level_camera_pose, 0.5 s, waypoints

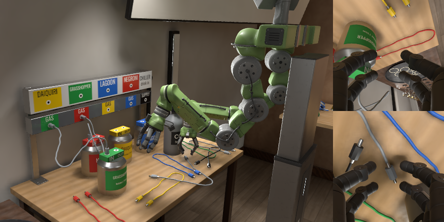R 144 708 1607, 0 100 1, -99 -1 13, 34, tips 18 -25 147, 18 25 146, -18 25 146, -18 -25 147. L -78 526 1228, -42 88 -23, 31 -10 -95, 34, tips 19 25 147, 18 -25 147, -18 -25 147, -18 25 147. Base. Camera 767, 1 28 96, 100 -4 0
R536677652500600501401499513034t500500500i500500500m500500500r500500500 L481631557458588477531490405034t500500500i500500500m500500500r500500500 B500500500

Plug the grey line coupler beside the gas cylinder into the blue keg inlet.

R536680651500600501401500488020t500505499i500494498m500494498r500506499 Lr500501500
